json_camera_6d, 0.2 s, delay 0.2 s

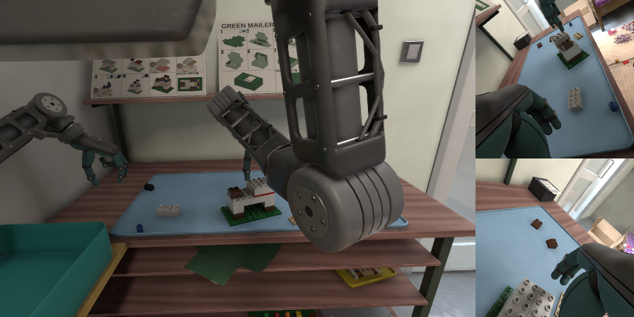R 70 42 672, 2 94 34, 93 -14 33, 76, tips 15 1 125, 24 92 126, 6 92 125, -10 41 65. L -366 59 673, 3 94 34, -93 15 -33, 43, tips 15 -18 124, 24 -76 125, 7 -76 125, -10 -40 66. Base. Camera 399, -3 -94 -34
{"right": {"position": [0.070, 0.042, 0.672], "rotation": [-0.355, -0.314, 0.881, 0.935, -0.144, 0.325], "gripper": 0.076, "thumb": [0.015, 0.001, 0.125], "index": [0.024, 0.092, 0.126], "middle": [0.006, 0.092, 0.125], "ring": [-0.010, 0.041, 0.065]}, "left": {"position": [-0.366, 0.059, 0.673], "rotation": [0.364, 0.304, -0.881, -0.931, 0.145, -0.335], "gripper": 0.043, "thumb": [0.015, -0.018, 0.124], "index": [0.024, -0.076, 0.125], "middle": [0.007, -0.076, 0.125], "ring": [-0.010, -0.040, 0.066]}, "base": [0.000, 0.000, 0.000]}

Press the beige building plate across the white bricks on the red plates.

{"right": {"position": [0.070, 0.040, 0.671], "rotation": [-0.354, -0.312, 0.881, 0.935, -0.143, 0.325], "gripper": 0.075, "thumb": [0.015, 0.002, 0.125], "index": [0.024, 0.092, 0.126], "middle": [0.006, 0.092, 0.125], "ring": [-0.010, 0.040, 0.066]}, "left": {"position": [-0.365, 0.059, 0.673], "rotation": [0.364, 0.303, -0.881, -0.931, 0.145, -0.335], "gripper": 0.043, "thumb": [0.015, -0.018, 0.124], "index": [0.023, -0.076, 0.125], "middle": [0.007, -0.076, 0.125], "ring": [-0.010, -0.040, 0.066]}, "base": [0.000, 0.000, 0.000]}
